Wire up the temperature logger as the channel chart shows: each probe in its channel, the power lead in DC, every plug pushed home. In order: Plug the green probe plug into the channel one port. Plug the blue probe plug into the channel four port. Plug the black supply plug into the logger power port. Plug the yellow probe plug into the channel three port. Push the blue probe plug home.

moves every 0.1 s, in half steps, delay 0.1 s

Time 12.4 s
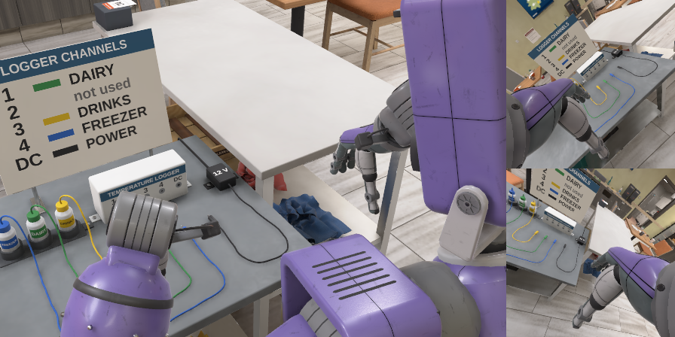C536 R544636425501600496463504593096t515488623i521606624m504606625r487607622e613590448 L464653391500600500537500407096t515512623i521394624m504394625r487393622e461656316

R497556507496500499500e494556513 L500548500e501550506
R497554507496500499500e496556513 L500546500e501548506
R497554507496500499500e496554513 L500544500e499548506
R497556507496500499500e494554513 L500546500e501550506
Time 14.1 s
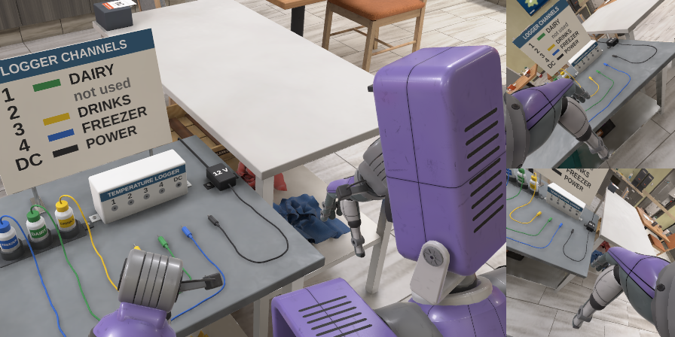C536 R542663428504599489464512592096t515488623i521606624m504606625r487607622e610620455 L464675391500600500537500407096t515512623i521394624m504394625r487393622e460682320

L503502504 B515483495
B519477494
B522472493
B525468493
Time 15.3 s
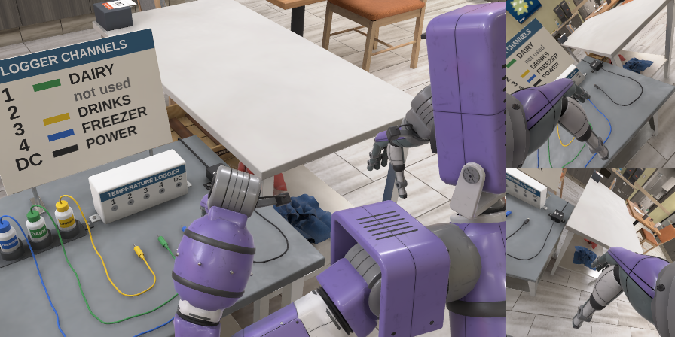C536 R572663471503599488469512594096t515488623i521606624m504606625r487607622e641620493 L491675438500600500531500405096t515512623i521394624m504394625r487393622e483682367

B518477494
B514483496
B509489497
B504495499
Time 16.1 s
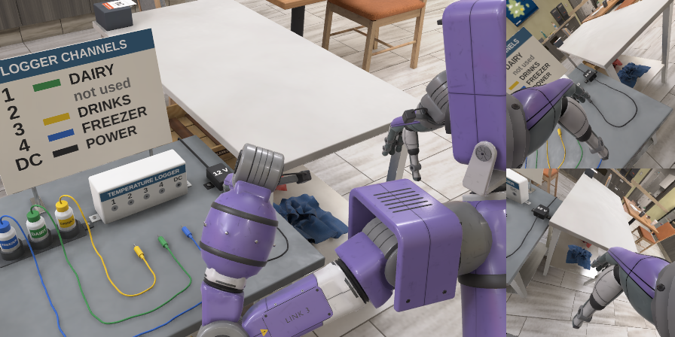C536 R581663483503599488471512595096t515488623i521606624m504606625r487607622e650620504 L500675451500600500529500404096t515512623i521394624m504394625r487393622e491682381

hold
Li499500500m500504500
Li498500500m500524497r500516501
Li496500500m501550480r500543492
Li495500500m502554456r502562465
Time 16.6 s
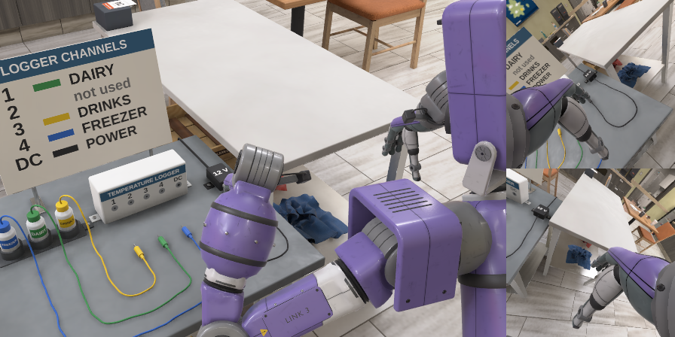C536 R581663483503599488471512595096t515488623i521606624m504606625r487607622e650620504 L500675451500600500529500404096t515512623i520394624m504402625r487397622e491682381

Lm502533457r503547448
Lm501511475
Lm500502493r501503481
Lm500501495r500499492
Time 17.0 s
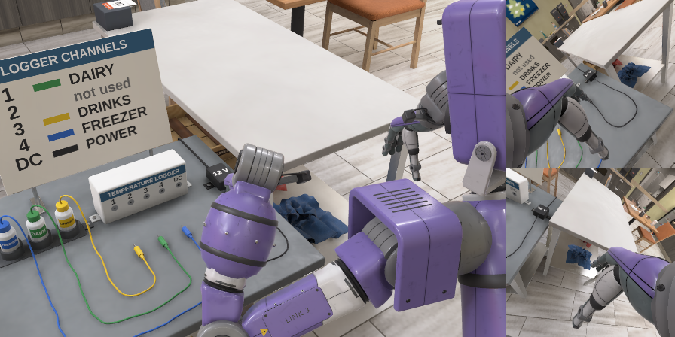C536 R581663483503599488471512595096t515488623i521606624m504606625r487607622e650620505 L500675451500600500529500404072t515512623i515396624m506455579r490461574e491682381

Lt500499501i500502501
L496502501502486500500t500493501i500507501e500490490
L492502502502470500500t500488502i500512501e497476476
L482506503502462500500t500486501i500512497e499470472
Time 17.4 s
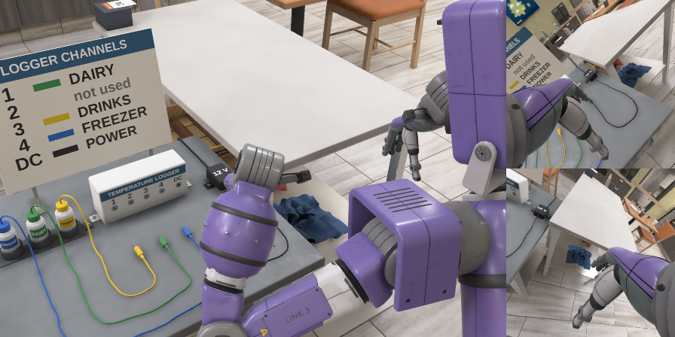C536 R581663483503599488471512595096t515488623i521606624m504606625r487607622e650620505 L500675452500600500533500405068t515511623i515400625m506456574r490460566e491681380

L473510507504462499500i500511492e501478484
L465514511504462499500i500511484
L461514512504460499500t500499497i501511486
L458514512504460499500t500494492i501510491
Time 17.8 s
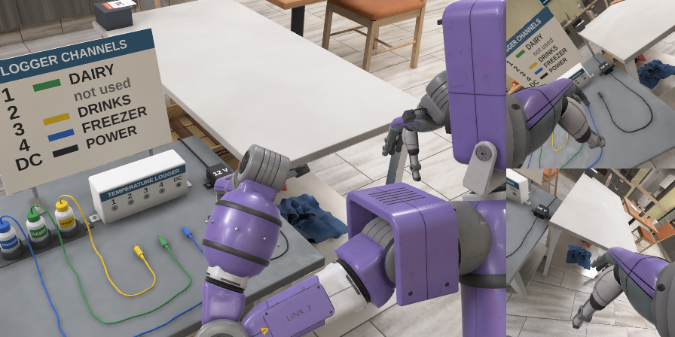C536 R581663483503599488471512595096t515488623i521606624m504606625r487607622e650620505 L494677453501600502557501418044t515496625i515418617m506456574r490460566e490677376

L458516512504460499500t500489484i501510497
L458516512504460499500t500490484i500506499
L458516512502460500500t501490490i501505500
L458516512502460500500t501490496
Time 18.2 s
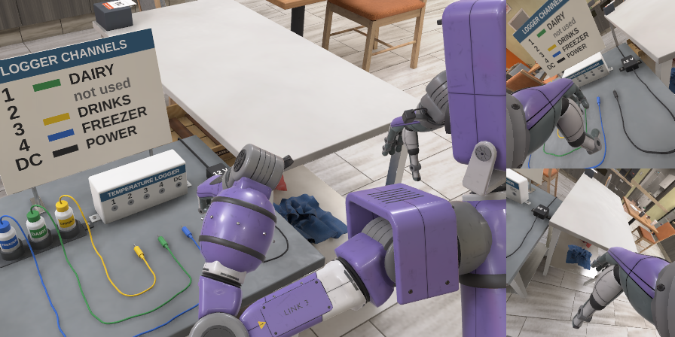C536 R581663483503599488471512595096t515488623i521606624m504606625r487607622e650620504 L486680456501600505578503438027t516485610i517430608m506456574r490460566e489674377

L460516512504460499500t501494499
L458514512504460501500t500495498i501508497m500500498r500500499
L456514513504460501500t500501500i499500500m501500500r500500501
L458516512504462499500t500497500i499498500m500500501r500500501
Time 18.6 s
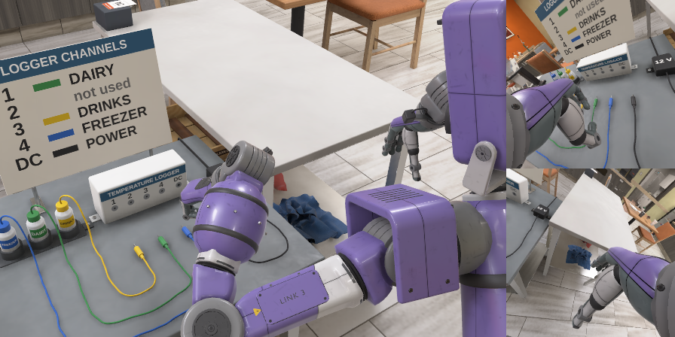C536 R581663483503599488471512595096t515488623i521606624m504606625r487607622e650620504 L476683458500600507593503464016t517476606i518434607m506456574r490460566e487669379

L458516512504460499500t500499501
L460516512502460500500t501498500i500499500
L460514512502460500500
L458514512504460499500
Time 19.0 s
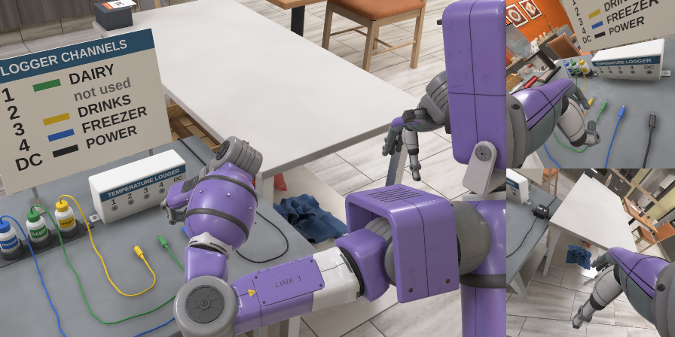C536 R581663483503599488471512595096t515488623i521606624m504606625r487607622e650620505 L467687461498600509600503492015t517475606i517432607m506456575r490460567e485662383

L458516512504460499500
L461520512504462499500
L463524511504462501500
L471532508502462500500
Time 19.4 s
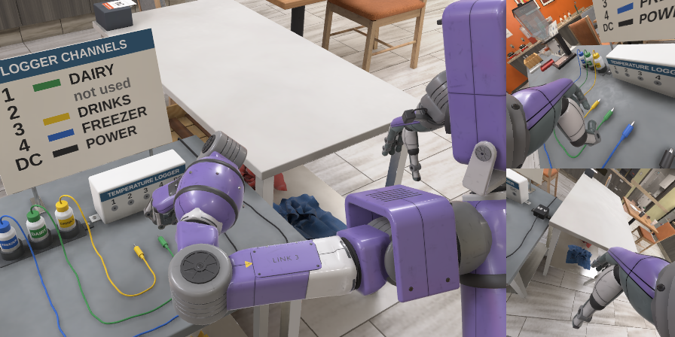C536 R581663483503599488471512595096t515488623i521606624m504606625r487607622e650620505 L459690463496599511598502521015t517474606i517432607m506456575r490460567e482651388

L477536507504460499500
L485542505504462499500
L493544503502468500500
L496542503502480500500
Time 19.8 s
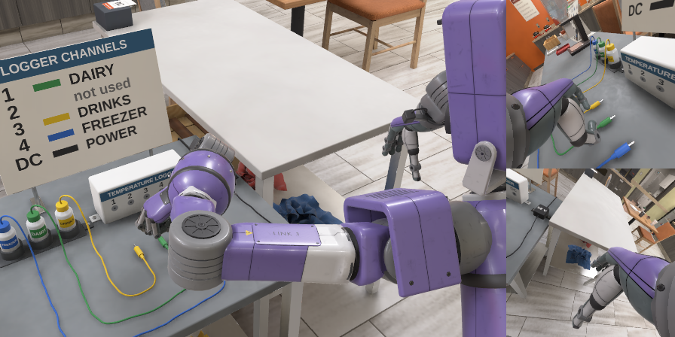C536 R581663483503599488471512595096t515488623i521606624m504606625r487607622e650620505 L453698465493599512588500548015t517474606i517432607m506456575r490460567e482642396

L500538500
L500528498
L500518500
hold
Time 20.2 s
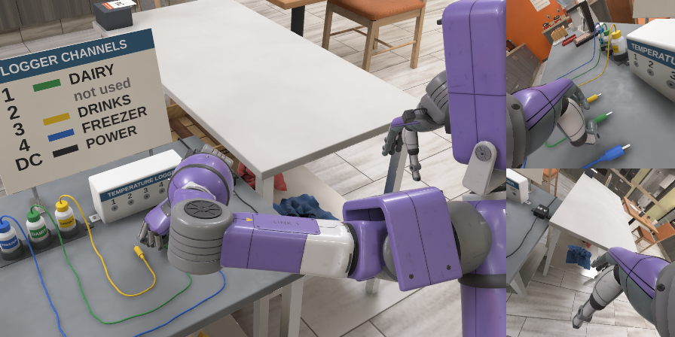C536 R581663483503599488471512595096t515488623i521606624m504606625r487607622e650620505 L453706465493599512583500555015t517474606i517432607m506456575r490460567e482640401

hold
L500500500
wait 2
L500504502
L501508504
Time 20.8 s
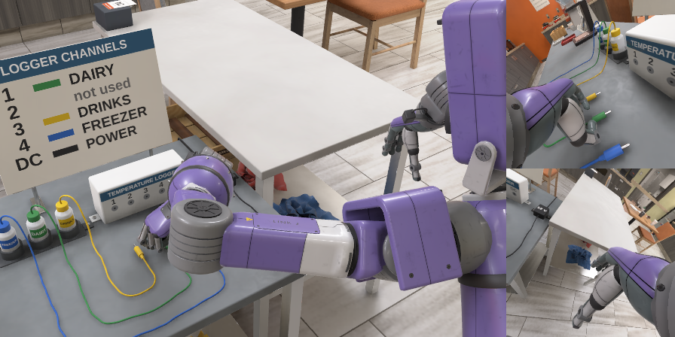C536 R581663483503599488471512595096t515488623i521606624m504606625r487607622e650620505 L453707465493599512583500555015t517474606i517432607m506456575r490460567e482640401

L499510504
L499512504
L499510504500498500500
L498510502
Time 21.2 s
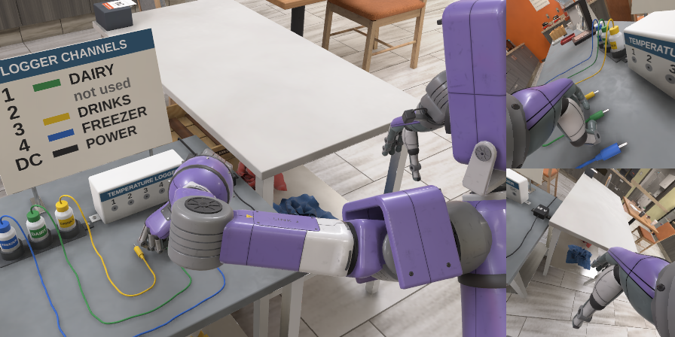C536 R581663483503599488471512595096t515488623i521606624m504606625r487607622e650620505 L453709466493599512583500555015t517474606i517432607m506456575r490460567e482640402

L498510500
L500510500
L500510502
L500510502
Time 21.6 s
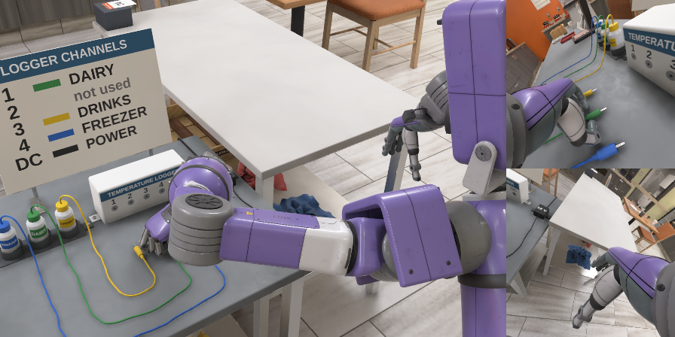C536 R581663483503599488471512595096t515488623i521606624m504606625r487607622e650620505 L453711466492599512583500556015t517474606i517432607m506456575r490460567e482639404

L500512500
L500500500
Lt500500501
Li500500501
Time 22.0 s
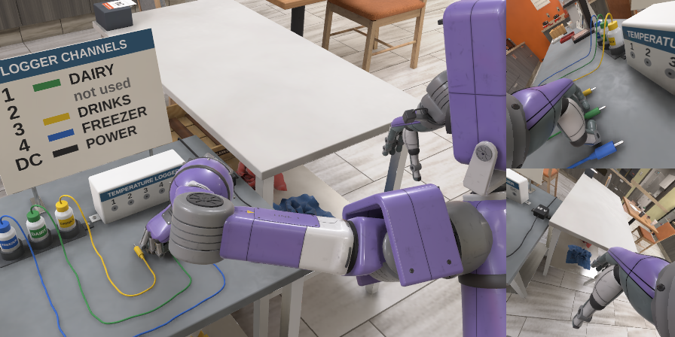C536 R581663483503599488471512595096t515488623i521606624m504606625r487607622e650620504 L453712467492599512583500556015t518474606i517432607m506456575r490460567e482639404

L500500498
hold
hold
Lt500496500i500503500
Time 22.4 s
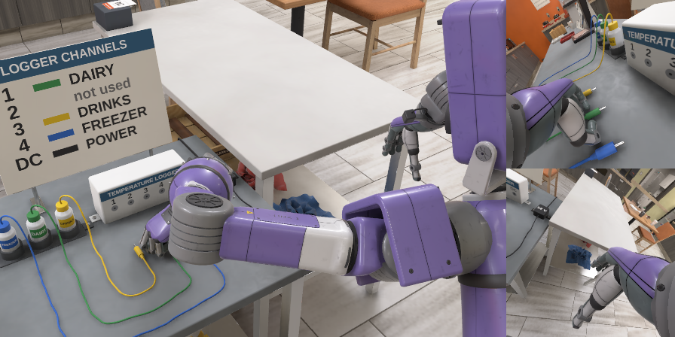C536 R581663483503599488471512595096t515488623i521606624m504606625r487607622e650620505 L452712466492599512583500556015t517474606i518433608m506456575r490460567e482639404

L502502500498502502500t500495500i500505500
hold
L500504500500500500500i501505500
Lt500498500i501505500
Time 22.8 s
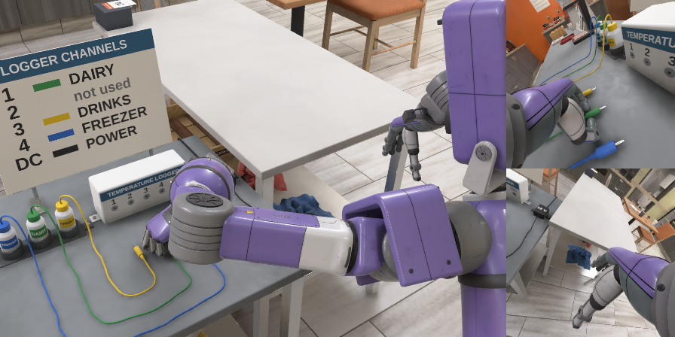C536 R581663483503599488471512595096t515488623i521606624m504606625r487607622e650620504 L453712466492599511583501555008t518470606i518437608m506456575r490460567e482639404

Li501505500
Lt500497500i500505500
Lt500497500i500505500
Lt500500501i499500500
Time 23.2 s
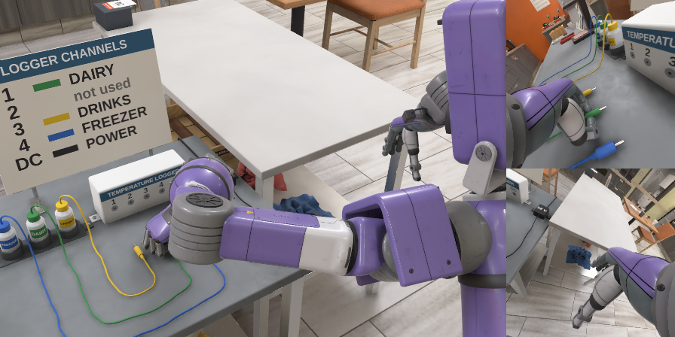C536 R581663483503599488471512595096t515488623i521606624m504606625r487607622e650620505 L453712466492599511583501555003t518467606i519443608m506456575r490460567e482639404

Lt501493496i502507495m500500498r500500498
Lt502484491i503515490m500500497r500500497
Lt503479487i505520486m500500497r500500497
Lm500500497r500500497
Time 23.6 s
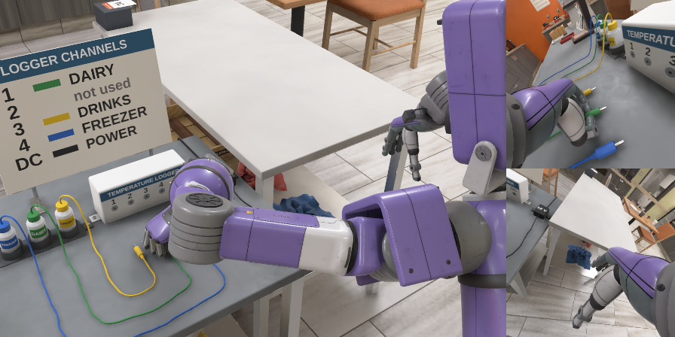C536 R581663483503599488471512595096t515488623i521606624m504606625r487607622e650620505 L453712466492599511583500555000t518465605i520444607m506456572r490460564e482639404

L500500500t503479488i504520487m500500497r500500497
L497492505m500500497r500500497
L492484512m500500497r500500497
L478476533
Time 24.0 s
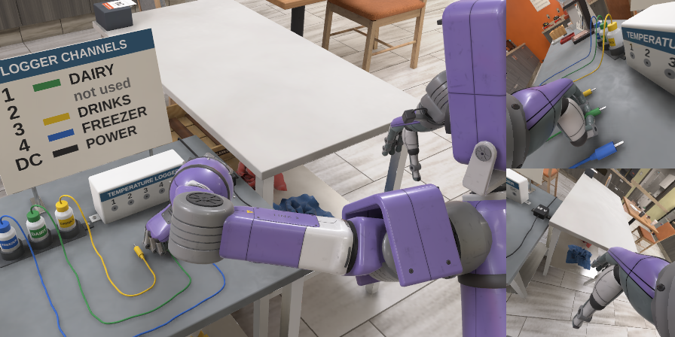C536 R581663483503599488471512595096t515488623i521606624m504606625r487607622e650620505 L452711467492599511583500555000t518464605i519444608m506456568r490460561e482639405

L464474554i505520485m500500497r500499497
L443476564
L426480557m500500497r500499498
L419484526
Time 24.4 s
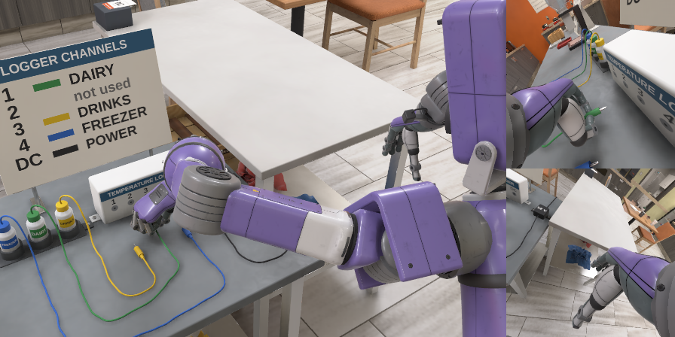C536 R581663483503599488471512595096t515488623i521606624m504606625r487607622e650620504 L443706477492599511583500555000t518464605i519444608m506456565r490459557e483634415

L421486493m500499498r500499499
L442490485
L464494493
L482496501500498502500
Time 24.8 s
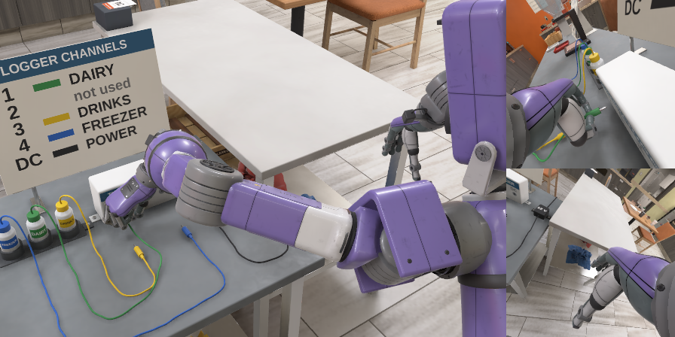C536 R581663483503599488471512595096t515488623i521606624m504606625r487607622e650620505 L429704478493599511583500555000t518464605i519444608m506455563r490458556e484634420

hold
hold
hold
hold
hold
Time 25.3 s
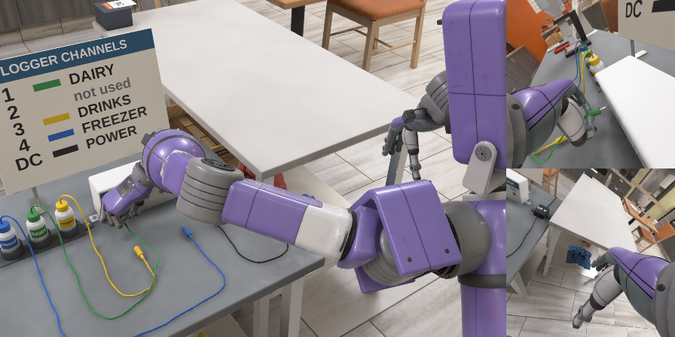C536 R581663483503599488471512595096t515488623i521606624m504606625r487607622e650620504 L427704478492599511583501556000t518464605i519444608m506455563r490457556e484635421

L499500504500498500500
L495500507500496500500
L496500509500496498500
L496500509
L496500509
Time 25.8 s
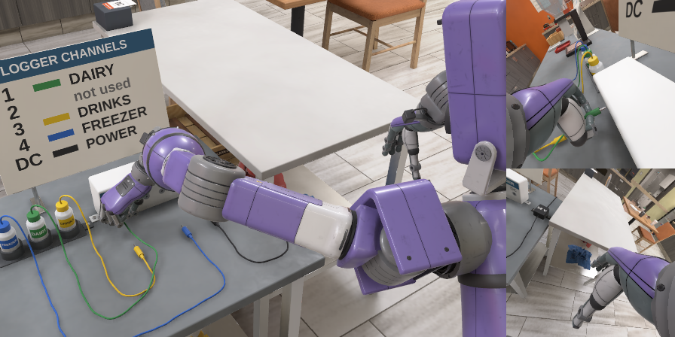C536 R581663483503599488471512595096t515488623i521606624m504606625r487607622e650620505 L427704479492599511582500558000t518464605i519444608m506455563r490457556e485635424

L496500509
L494500511
L494500513
L496500513
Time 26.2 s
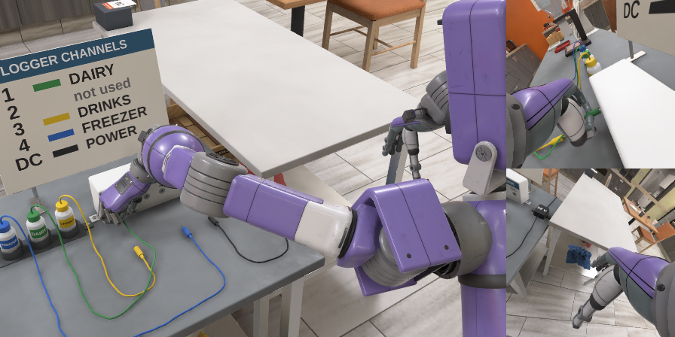C536 R581663483503599488471512595096t515488623i521606624m504606625r487607622e650620505 L426704480492599511581500558000t517464605i519444608m506455563r490457556e485635426

L496500513
L497500515
L498500519
L496500521
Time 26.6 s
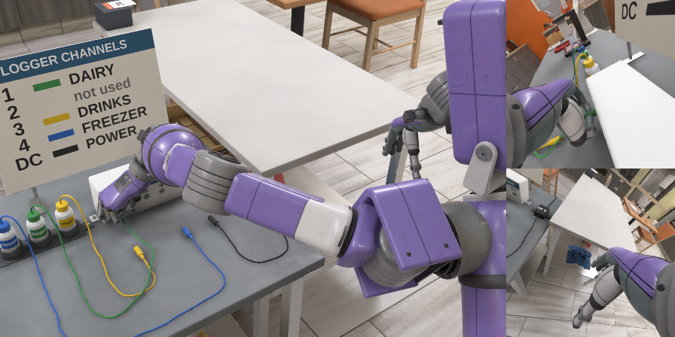C536 R581663483503599489471512595096t515488623i521606624m504606625r487607622e650620504 L425704482492599511581500559000t516464605i519444608m506455563r490457556e486636428

L496500523
hold
L499500516
hold
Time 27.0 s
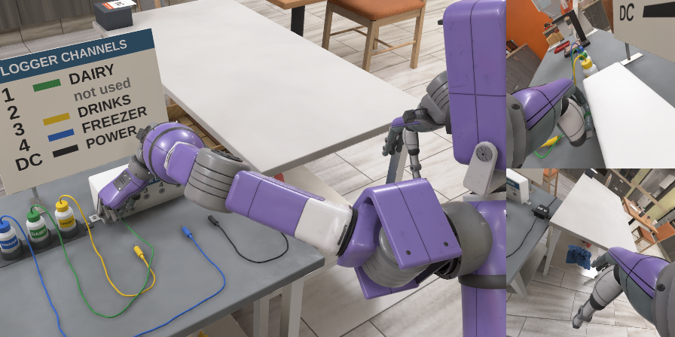C536 R581663482503599489471512595096t515488623i521606624m504606625r487607622e650620505 L425704483492599511581500559000t516464605i519444608m506455563r490457556e487636430

hold
L501500504
L503500493
L503500493
hold
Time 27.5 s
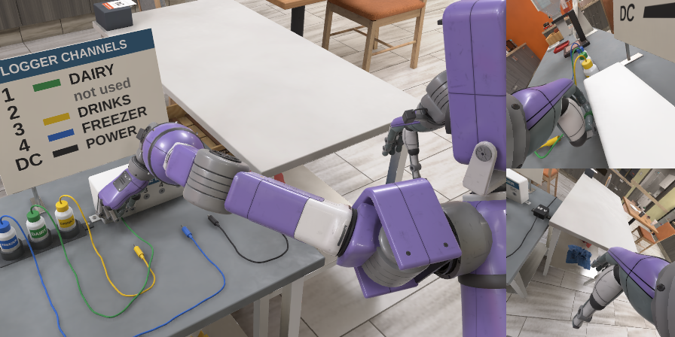C536 R581663483503599488471512595096t515488623i521606624m504606625r487607622e650620505 L425703483492599511581500558000t517464605i519444608m506455563r490457556e486636429

hold
L500502500t502484491i504516489
L498502502t500494497i501506497
Lt500501500i500500501
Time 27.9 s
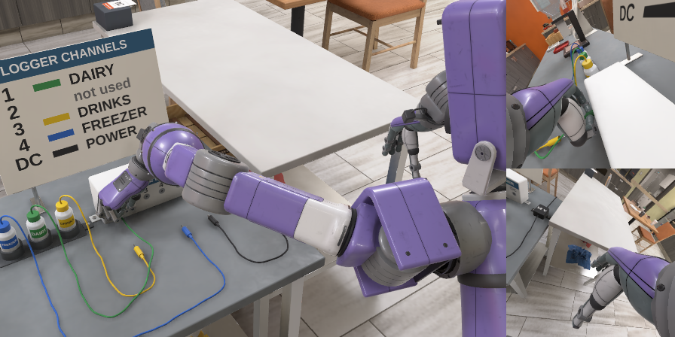C536 R581663483503599488471512595096t515488623i521606624m504606625r487607622e650620505 L425703483492599511581500558000t518464605i519444608m506455563r490457556e486636429

Lt500501500i500499500
Lt501502500i500499499
Lt501503500i500499499
Lt500505500i499494499m500500502r500501501
Lt500506501i499494500m500501506r500501505
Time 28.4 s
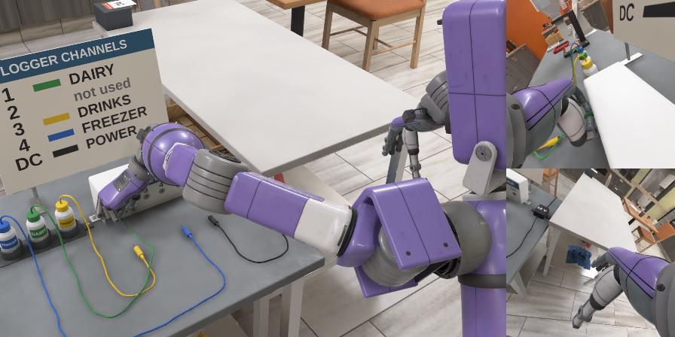C536 R581663483503599488471512595096t515488623i521606624m504606625r487607622e650620505 L425704483492599511581500558004t518467605i518441608m506455563r490457556e486636429

Lt500503501r500501505
L502494498t500504501i500495500m500500506r500501506
L505486495t500502500m500500506r500501505
L517478491i500498500r500501504
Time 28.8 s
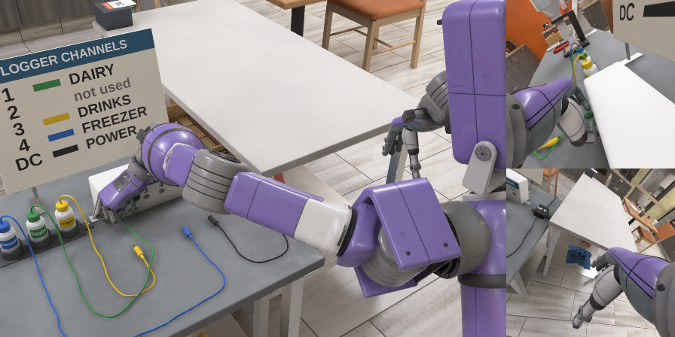C536 R581663483503599488471512595096t515488623i521606624m504606625r487607622e650620504 L425703482492599511581500558012t517472606i518435608m506456569r490459562e486636429

L536470485
L558476483500502500500m500500501
L579490485
L589502489500502500500
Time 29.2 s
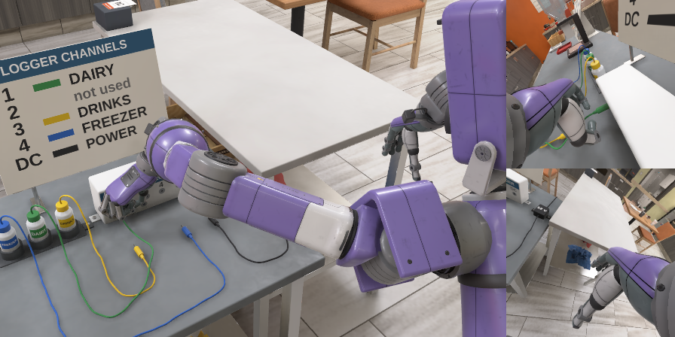C536 R581663483503599488471512595096t515488623i521606624m504606625r487607622e650620505 L432698480492599511582500557014t517474606i518433608m506456574r490460566e485632421

L592506490500502500500
L596510490500502498500
L593512488500502498500
L581522488498502498500
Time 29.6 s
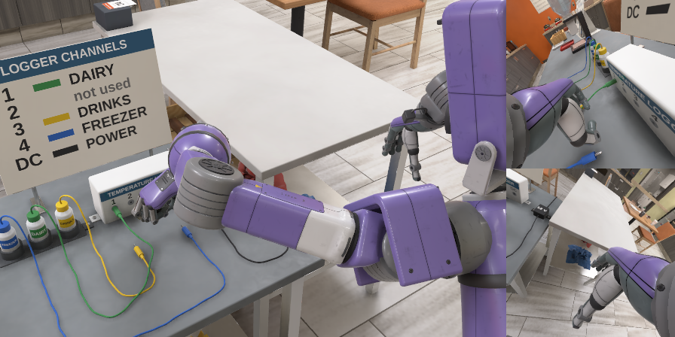C536 R581663483503599488471512595096t515488623i521606624m504606625r487607622e650620505 L451699478491599512583500556014t517474606i518433608m506456574r490460566e484630414

L563538488498502498500
L539544488500502498500
L518536490
L507522495
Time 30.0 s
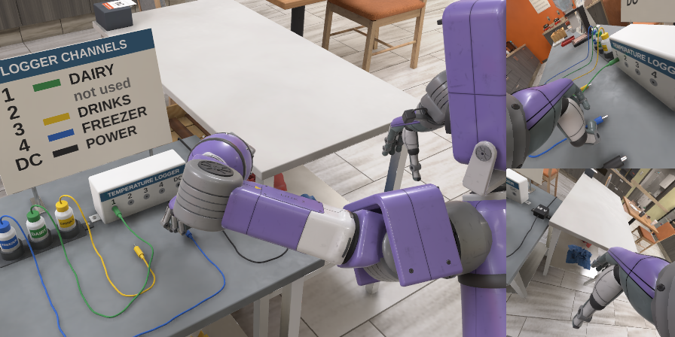C536 R581663483503599488471512595096t515488623i521606624m504606625r487607622e650620505 L464705475492599512584501555014t517474606i518433608m506456574r490460566e484631414

hold
L500502500
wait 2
L500510500t500495500i500505500
L500518502
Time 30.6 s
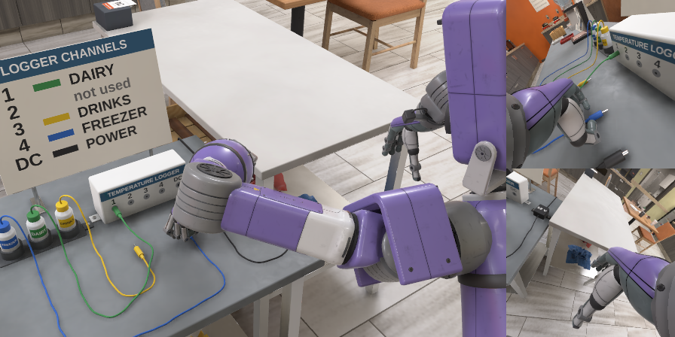C536 R581663483503599488471512595096t515488623i521606624m504606625r487607622e650620505 L465708475492599512584500555014t517474606i518433608m506456574r490460566e484632414

L498520502i500505500
L498514500i501505500
L500508500t500499500i501505500
Lt500498500i501505500
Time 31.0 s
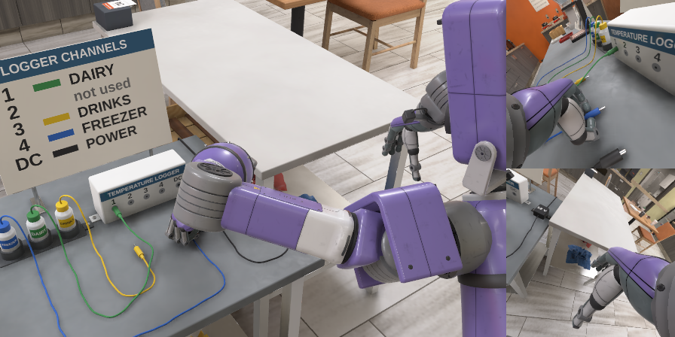C536 R581663483503599488471512595096t515488623i521606624m504606625r487607622e650620505 L465712475492599512584500555006t517469606i518439608m506456574r490460566e484633416

Lt500497500i500505500
Lt500496500i500505500
Lt500497498i500503498
Lt501488494i502511493m500500497r500499498
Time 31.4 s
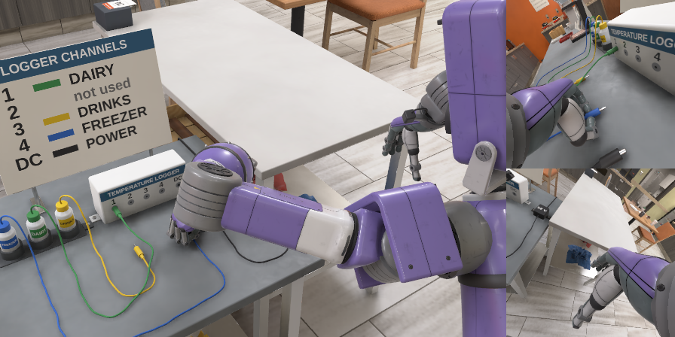C536 R581663483503599488471512595096t515488623i521606624m504606625r487607622e650620505 L465712475492599512584500555002t517467606i518443608m506456574r490460566e484633416

Lt503480488i504518487r500500497
Lt503479487i504519486m500500497r500500497
Lt503478487i504520486m500500497r500500497
L498492502t503479488i504520486m500500497r500500497
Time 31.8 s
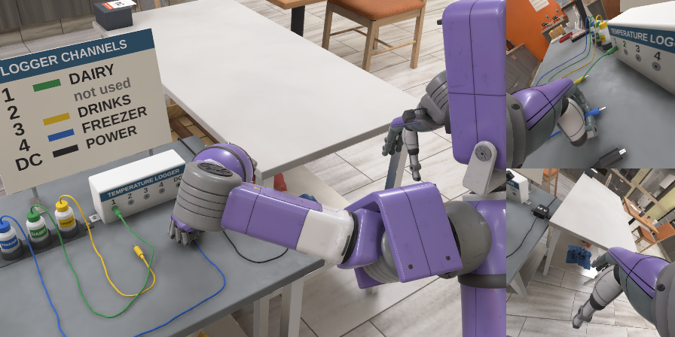C536 R581663483503599488471512595096t515488623i521606624m504606625r487607622e650620505 L465712475492599512584500555000t517465605i519444607m506456571r490460563e484633416

L495482507m500500497r500500497e500500498
L487468519m500500497r500499497
L479462530
L467464551500498500500m500500497r500499498
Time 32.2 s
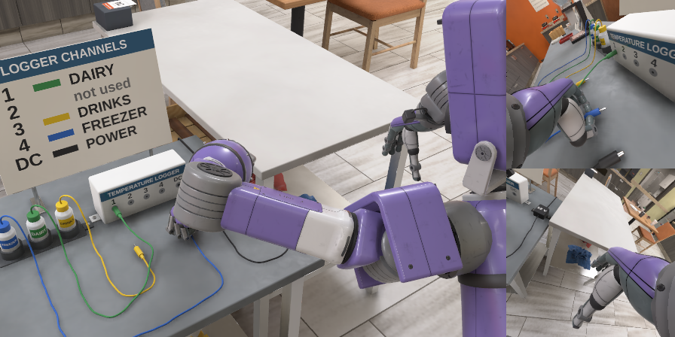C536 R581663483503599488471512595096t515488623i521606624m504606625r487607622e650620504 L464709477492599512584500555000t517464605i519444607m506456567r490459559e484633416

L460478565
L458490565m500499497r500499498
L464500556
L473502540
